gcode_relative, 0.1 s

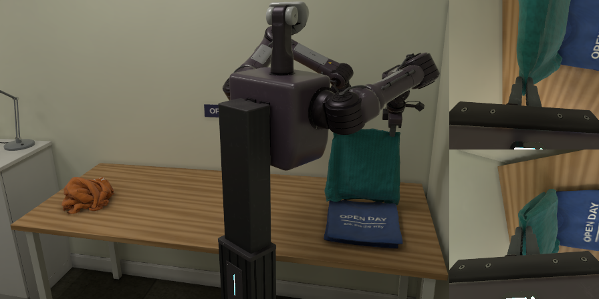R 671 -21 353, 35 25 -90, -73 -53 -43, 6. L 548 146 354, 35 25 -90, -73 -53 -43, 6. Base. Camera -950 -983 938, 58 74 -33, 78 -63 -5

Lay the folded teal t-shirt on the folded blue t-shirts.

T1 G91 G1 X-7.0 Y-5.4 Z-4.3 A-0.4 B0.4 C0.0 S4.0
T2 G91 G1 X-7.1 Y-5.5 Z-4.5 A-0.1 B0.1 C0.0 S4.2
